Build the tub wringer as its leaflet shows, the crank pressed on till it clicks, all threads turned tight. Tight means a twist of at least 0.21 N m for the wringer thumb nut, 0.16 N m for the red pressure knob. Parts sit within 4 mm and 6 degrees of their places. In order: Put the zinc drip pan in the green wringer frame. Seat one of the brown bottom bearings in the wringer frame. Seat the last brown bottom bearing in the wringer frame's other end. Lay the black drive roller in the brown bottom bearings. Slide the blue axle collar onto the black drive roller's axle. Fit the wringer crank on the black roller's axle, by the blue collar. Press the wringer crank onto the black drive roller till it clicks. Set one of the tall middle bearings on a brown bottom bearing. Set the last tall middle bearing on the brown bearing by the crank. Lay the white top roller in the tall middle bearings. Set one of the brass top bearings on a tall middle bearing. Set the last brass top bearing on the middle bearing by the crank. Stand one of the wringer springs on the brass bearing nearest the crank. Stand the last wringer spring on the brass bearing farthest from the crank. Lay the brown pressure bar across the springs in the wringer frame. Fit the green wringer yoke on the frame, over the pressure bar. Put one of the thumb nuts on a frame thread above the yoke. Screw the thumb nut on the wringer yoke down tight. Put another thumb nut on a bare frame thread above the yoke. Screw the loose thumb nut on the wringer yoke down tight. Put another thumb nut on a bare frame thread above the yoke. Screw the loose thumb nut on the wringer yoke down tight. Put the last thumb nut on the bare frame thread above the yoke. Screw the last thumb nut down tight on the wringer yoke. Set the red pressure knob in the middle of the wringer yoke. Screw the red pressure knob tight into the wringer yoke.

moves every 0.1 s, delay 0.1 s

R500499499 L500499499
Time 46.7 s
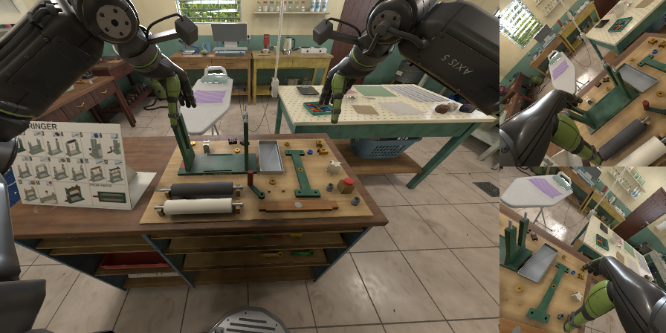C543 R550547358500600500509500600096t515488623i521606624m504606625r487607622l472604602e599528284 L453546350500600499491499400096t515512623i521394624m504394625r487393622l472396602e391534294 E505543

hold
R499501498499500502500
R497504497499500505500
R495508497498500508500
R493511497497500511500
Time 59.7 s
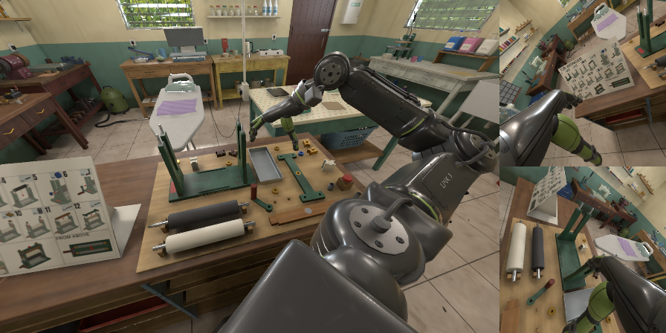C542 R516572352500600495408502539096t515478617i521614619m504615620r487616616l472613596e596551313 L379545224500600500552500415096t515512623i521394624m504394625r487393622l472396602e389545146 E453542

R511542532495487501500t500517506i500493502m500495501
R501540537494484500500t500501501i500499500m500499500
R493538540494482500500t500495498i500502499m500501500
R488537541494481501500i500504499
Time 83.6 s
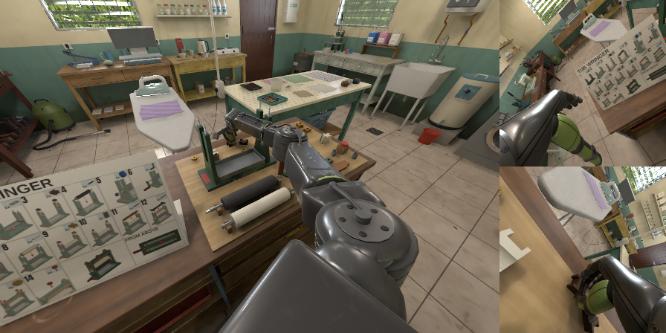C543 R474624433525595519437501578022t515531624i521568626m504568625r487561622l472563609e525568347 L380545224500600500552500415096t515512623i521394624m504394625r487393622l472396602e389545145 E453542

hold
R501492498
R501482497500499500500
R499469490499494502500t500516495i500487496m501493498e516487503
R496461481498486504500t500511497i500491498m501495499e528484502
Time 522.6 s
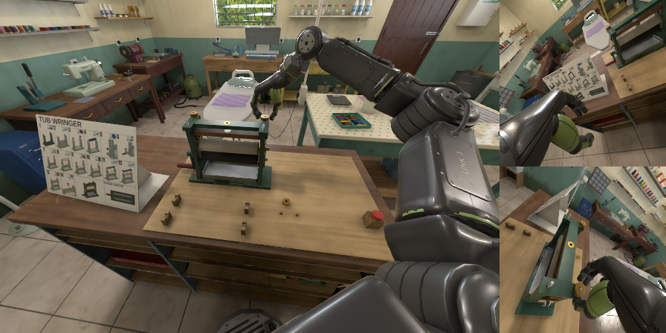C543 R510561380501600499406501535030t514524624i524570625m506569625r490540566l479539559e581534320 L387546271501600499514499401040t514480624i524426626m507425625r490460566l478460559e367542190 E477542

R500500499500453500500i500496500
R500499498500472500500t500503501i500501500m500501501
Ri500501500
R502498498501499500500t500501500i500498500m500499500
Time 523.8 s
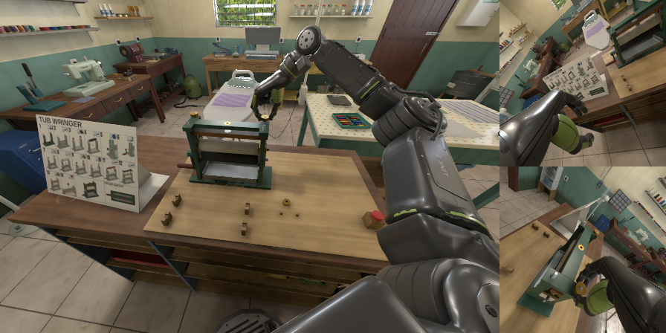C543 R510562380502600499404502527019t514530624i524564625m506564625r490540561l479540555e576540324 L387546270501600499514499401040t514480624i524426626m507425625r490460566l478460559e367542190 E477542

R501500498500551500500t502514496i498492498m500493497r500501497l500500498
R500500498500552500500l500501498
R500500499500553500500t502513496r500501498l500501498
R500500499500554499500
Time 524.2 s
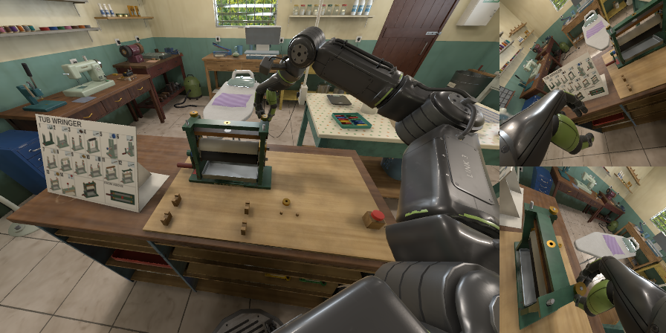C543 R510562380500600499449501586019t514530624i524565625m506564625r490541558l479541552e583536319 L387546270501600499514499401040t514480624i524426626m507425625r490460566l478460559e367542190 E477542

R499500499500557499500r499501499l500501499e470480509
R499500499500559499500
R500500499500559499500t503515496r499501499
R499501499499559499500r500501499e446480508
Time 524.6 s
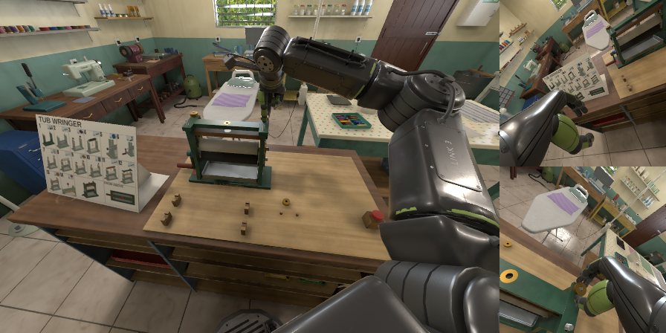C543 R510562380500600499531501595020t514529624i524564625m506564625r490542556l478542551e572529322 L387546271501600499514499401040t514480624i524426626m507425625r490460566l478460559e367542190 E477542

R499502499499560499500e440469500
R500502499499560498500e435469494
R500500500499551499500t502509498i499495499m500496499e442482495
R500500500500528499500t500501500i500499500m500499500
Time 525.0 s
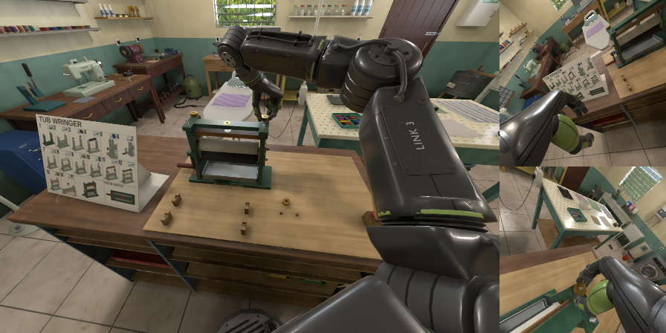C543 R510562380501600499592500538019t514530624i524564625m506564625r490543556l478542551e549518323 L387546271501600499514499401040t514480624i524426626m507425625r490460566l478460559e367542191 E477542

Rt500498500i500502500m500501500
Rt501496500i500504500m500503500
R501500499499500501500t501496500
hold
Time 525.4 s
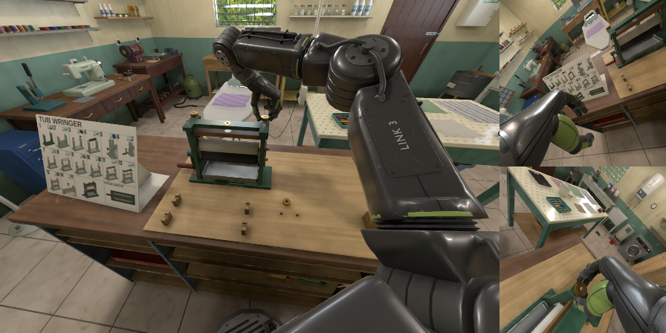C543 R510562380501600499597499524026t514526624i524567626m507567625r490543556l478542551e541517323 L387546271501600499514499401040t514480624i524426626m507425625r490460566l478460559e367542190 E477542

Ri500502500m500502500r500499504l501498502
Rl501497503
R502499498500491500500r500497504l500498505
R502499499500469500500t501500500r500499505
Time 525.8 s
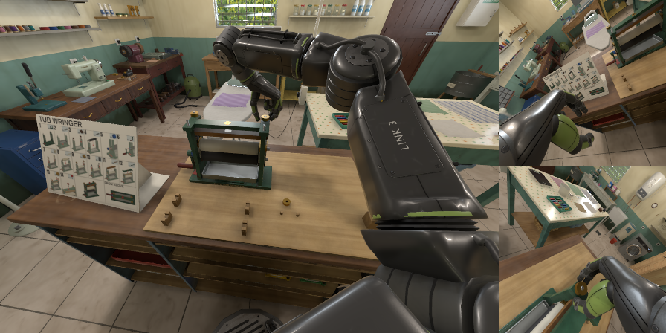C543 R509562380501600499597500525030t514524624i524570626m507569625r490541559l479539554e541517323 L387546270501600499514499401040t514480624i524426626m507425625r490460566l478460559e368542190 E477542

R503499499500449500500l500500503e548490492
R503498498500441501500r500501503
R503498497500441501500r500500502l501500502
R502498499500441501500r500500502e553513491
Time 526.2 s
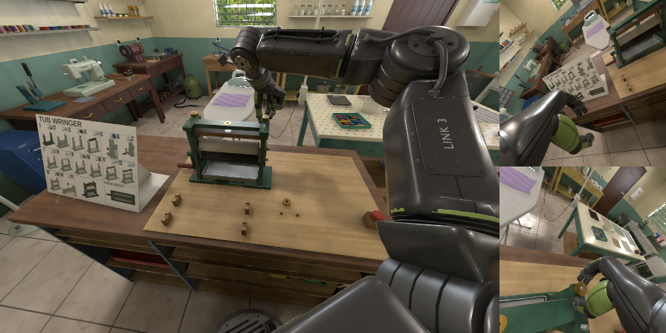C543 R510562380501600499555501584030t515524624i524570626m507570625r490541564l478539557e559514320 L388546270501600499514499401040t514480624i524426626m507425625r490460566l478460559e368542190 E477542

R501499500500442501500l500500502
R501499500500445501500r500500501
R502499500500448501500l500500501e530522495
R503499500500450501500
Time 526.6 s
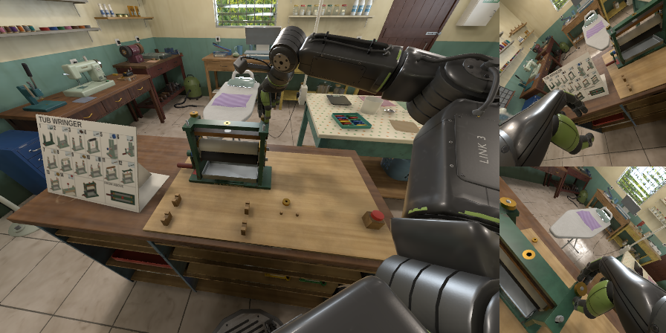C543 R509562379502600498474502597030t515524624i524570626m507570625r490540566l478539559e579522317 L387546271501600499514499401040t514480624i524426626m507425625r490460566l478460559e367542190 E477542

R502498500500452501500
R502499501500452501500
R501499501500451501500e488530516
R501499501500449501500t500504501i500494500m500495500e474535523
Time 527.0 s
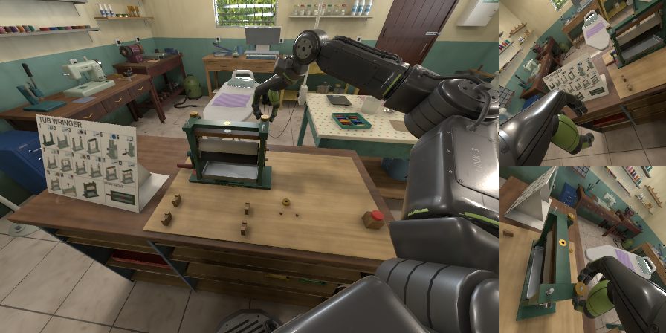C543 R510562380502600499417502555030t515524624i524570626m507570625r490540566l478539560e583530317 L387546271501600499514499401040t514480624i524426626m507425625r490460566l478460559e367542190 E477542

R501501500500447500500
R501501499500450500500t500504500i500494500m500495500
R500500498500468500500t500503499i500497499m500499499
R501499498500492500500t501508497i499495498m500496498r500500498l501500498
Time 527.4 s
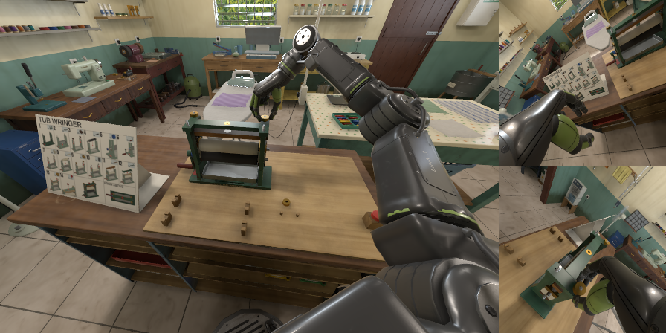C543 R510562380501600499401500486023t515528625i524566626m507565626r490540566l478539560e570539326 L387546270501600499514499401040t514480624i524426626m507425625r490460566l478460559e367542189 E477542

R502498498500519500500t501515496i499493498m499495498r500500497
R503499499500541500500t502521493i499491497m499492497l501500497
R502499498500550500500t502523492i498489497m499490496r500500497
R501498498500551500500t502520493r500500497l501500497
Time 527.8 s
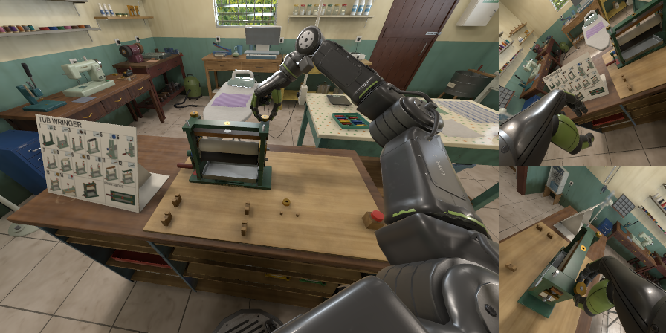C543 R510562380501600499402501521019t515531624i524565625m506565625r490540563l479539557e575540324 L387546270501600499514499401040t514480624i524426626m507425625r490460566l478460559e367542190 E477542

R500498499500552500500m500488495r500500497
R500499499501552500500t503519494r500500497l500500498
R500499499501552500500t503518494m500489496r500501497l500500498e497485498
R500499499500554500500t502517494i499491497m500490496l500501498
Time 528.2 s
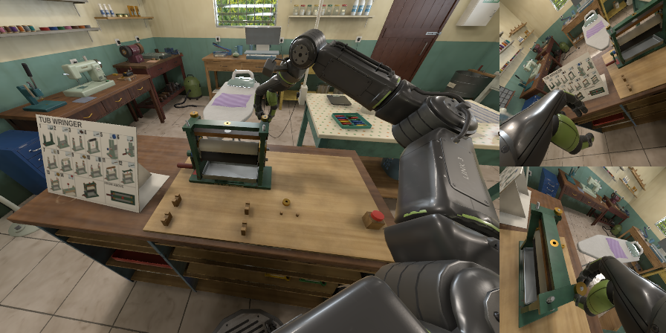C543 R510562380501600499444501583019t515530624i523564625m506565625r490540559l479539554e583538320 L387546270501600499514499401040t514480624i524426626m507425625r490460566l478460559e367542190 E477542

R500499499500556499500t502516496m500491497r500501498
R500499499500558499500t501515496i499492498l500501499e463478510
R500499499500559500500r499501498l500501499
R500500499500559500500m499492497e448481510
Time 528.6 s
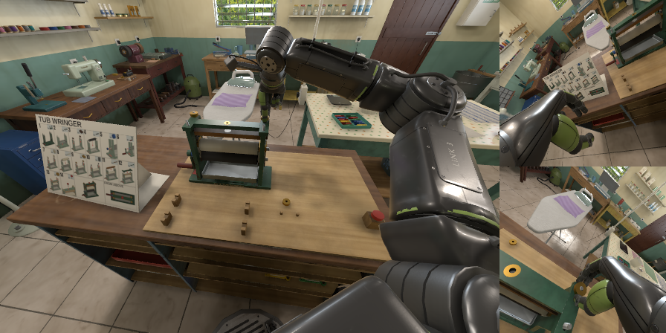C543 R510562380501600499524501597019t515530624i524564625m507565625r490541557l479540552e574530322 L387546271501600499514499401040t514480624i524426626m507425625r490460566l478460559e367542190 E477542

R499501499499559499500t502514496i499493498r499501499l500501499e442472503
R500501499499559499500i499494498r500502499l500501499e437466495
R500500500500556499500t503513496m500493497e439480494
R500499499500536500500
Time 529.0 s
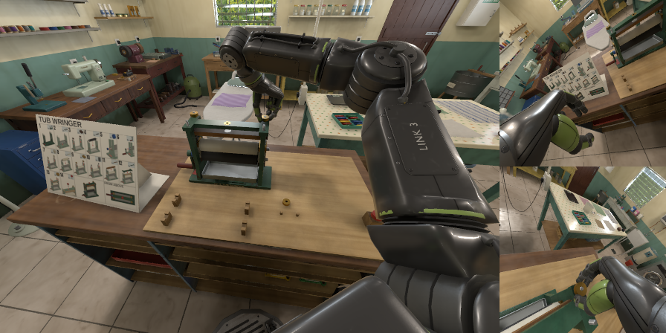C543 R510562380501600499590500544019t514530624i524564625m506565625r490543556l478542551e551518323 L387546270501600499514499401040t514480624i524426626m507425625r490460566l478460559e367542190 E477542

hold
Rt502513496i498492498m500491497
Rt502515496m500490497
R501500499500500500500t502512497i499494499m500493498
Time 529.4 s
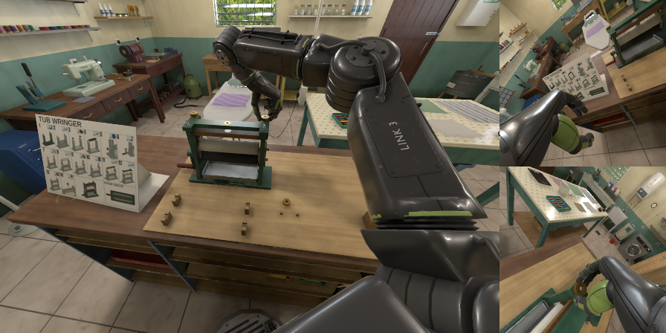C543 R510562380501600499597500524020t515530624i524564625m506565625r490543556l478542551e541517323 L388546270501600499514499401040t514480624i524426626m507425625r490460566l478460559e367542190 E477542

R500499499t500504499i500498499m500498499
R500499499500496500500t500499500i500501500m500501500
R500499500500476500500t500497500i500503500m500503500
R500499501500455501500t500495500i500504500m500504500e542491494
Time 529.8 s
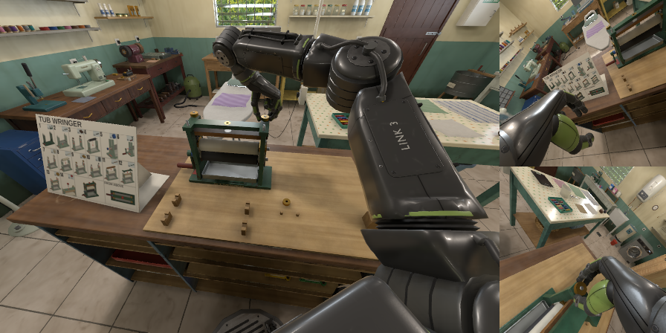C543 R509562380501600499595499530022t515529624i524566626m506567625r490543556l478542551e542517323 L387546270501600499514499401040t514480624i524426626m507425625r490460566l478460559e368542190 E477542

R501499499500444501500
R502498498500442501500t500498500
R502498498500442501500t500499500r500499501l500499501e554509490
R502499498500443501500t500499500r500499502
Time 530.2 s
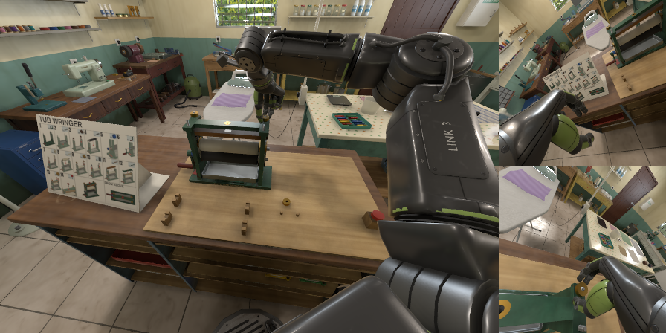C543 R509562380501600499543501590030t514525624i524570625m506570625r490543556l478542551e562516320 L387546270501600499514499401040t514480624i524426626m507425625r490460566l478460559e367542190 E477542

R502499498500444501500r500498506l501498505
R502499499500446501500i500501500r500499504l501499504e535522493
R503499499500449501500t501499500r500497504
R503499499500451501500r500498504l500500502
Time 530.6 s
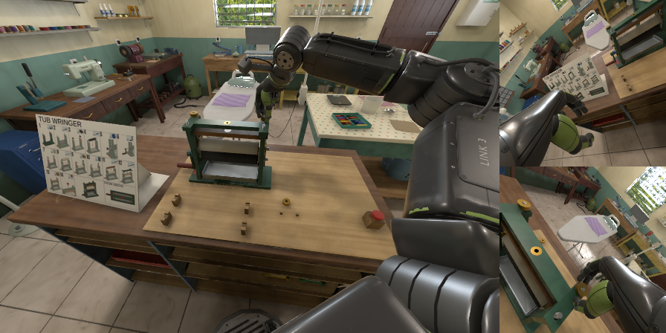C543 R509562379502600499463502593031t514524624i524570625m506570625r490541561l479540555e580523316 L387546271501600499514499401040t514480624i524426626m507425625r490460566l478460559e367542190 E477542

R503499500500452501500
R502499501500452501500l500500502e494525512
R502499501500451501500r500500502l500500502e482532519
R502501500500448500500e468527522
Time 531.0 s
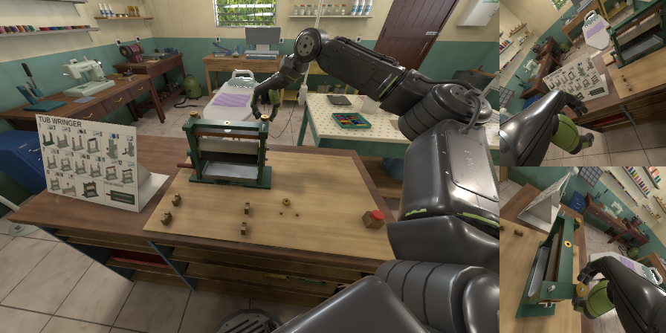C543 R509562379501600499411501546032t515523624i524571626m506570625r490539564l478540557e583533319 L387546271501600499514499401040t514480624i524426626m507425625r490460566l478460559e367542190 E477542

R503501500500448500500t500505500i500494500m500494500r500501502l501499502
R501499498500466501500t500510500m500490500r500501501
R500498497500487500500i500494500m500495500
Rt500500501i500494500m500502500
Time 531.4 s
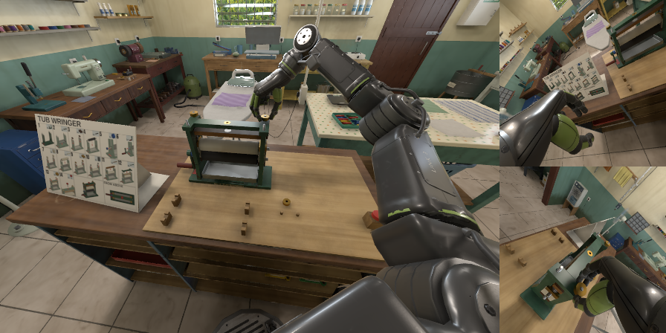C543 R510562379500600499401500488022t515528624i524565626m506565626r490540566l479539559e570539326 L387546270501600499514499401040t514480624i524426626m507425625r490460566l478460559e368542190 E477542

Rt501511497i499494498m500493497r500500498l500500499
Rt503523491i498489496m499485494r500500497l500500497
Rt503521492i498492496m499486494r500500497l501500497
R504499501t502520493i498490497m499485495r500500497
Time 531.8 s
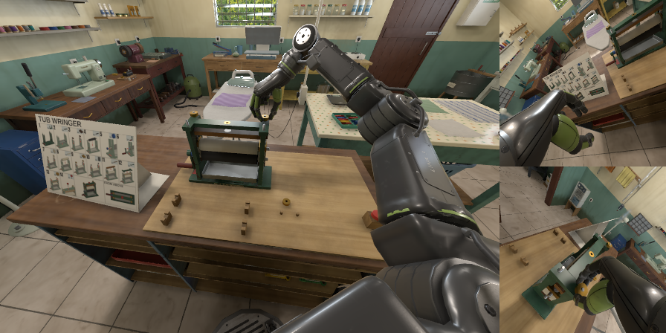C543 R510562379501600499401501487018t515531624i524562625m506565625r490540564l479539557e569539326 L387546270501600499514499401040t514480624i524426626m507425625r490460566l478460559e367542190 E477542

R507499501500504500500r500500497l501501497
R506498499500520500500t501522492i498488496m500484494r500500497
R505499498500537500500t501524491i498486495m500482492r500500497l500500498
R505499497500546500500t501525490i498486495m500481492r500500497l500500498
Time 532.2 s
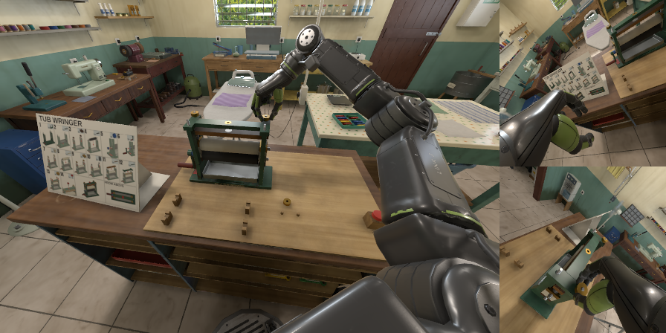C543 R511562379501600499400501506017t516532624i524562625m506566626r490540561l479540554e574540325 L388546270501600499514499401040t514480624i524426626m507425625r490460566l478460559e368542190 E477542

R504499497500548500500l500500498e527492485
R503499496500548500500t502523491m499481492r500501498l500501498
R502499496500548500500i497487496m498482493
R501499496500548500500t503521492i498488496m498482493r499501499l500501499
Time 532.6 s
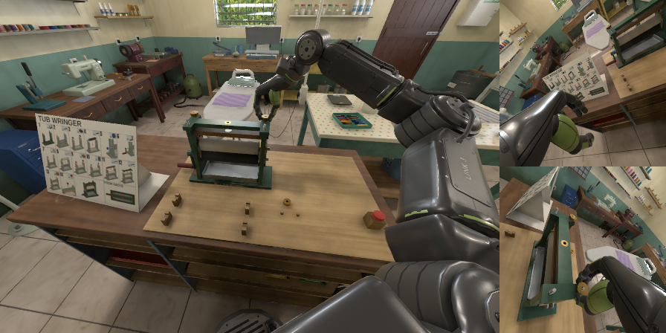C543 R510562378501600499427501569017t514533623i524562625m508567626r491540558l479540552e585538319 L388546270501600499514499401040t514480624i524426626m507425625r490460566l478460559e368542190 E477542

R501499496500545500500t504520493r499501499l500501499
R502499496500528500500t503518493i498488496m499482493
R502498496500511500500t503518494r500501499
Rt502517494r500502499l500501500
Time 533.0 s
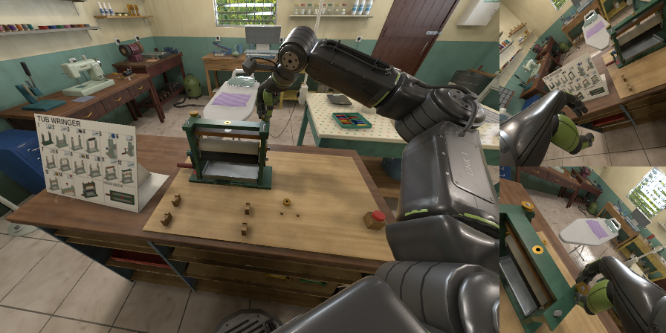C543 R510562378500600500470500595017t515533623i525563625m507568626r490541557l478541551e583534318 L388546270501600499514499401040t514480624i524426626m507425625r490460566l478460559e368542189 E477542

Ri497489496m499481492
R502499495499504499500
R501500496498524499500
R499500496498546499500i498487496e468483510
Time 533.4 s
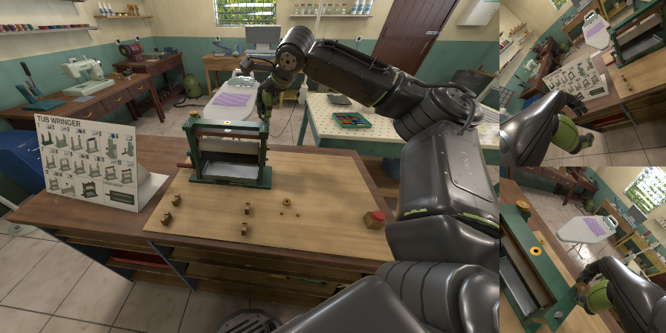C543 R509562378500600500477500597017t516533623i524564625m507568626r490543556l478542551e582533319 L388546270501600499514499401040t514480624i524426626m507425625r490460566l478460559e368542189 E477542

R497500497499557499500t501519493i498486496m499480492e454480513
R497500497500555499500t501520493
R497500497500535499500
R498500496
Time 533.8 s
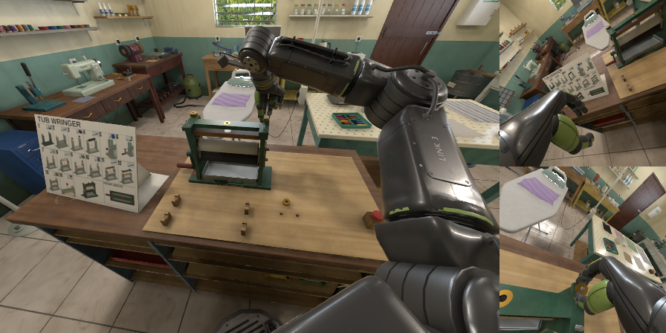C543 R509562379501600500550500587017t515533624i524563626m507567626r490543556l478542551e566527323 L388546270501600499514499401040t514480624i524426626m507425625r490460566l478460559e368542189 E477542

R499500495499502500500t503519493i498489496m499482493
hold
R499500495499504500500t504517494i498490497m498483493e495496500
R497501497499521500500m498482493e477483498
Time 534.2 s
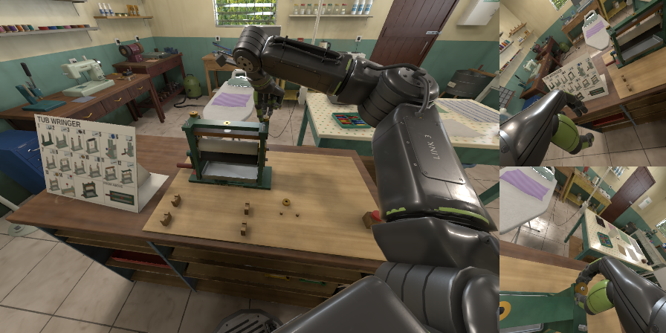C543 R508562379501600499555500584017t515532624i524562625m507567626r490543556l478542551e563527324 L387546270501600499514499401040t514480624i524426626m507425625r490460566l478460559e367542189 E477542

R496501498499540500500m498481492e456472495
R496501499500549500500e443472493
R497500499500548500500e444488497
R497499498500531500500t505518494m499482493
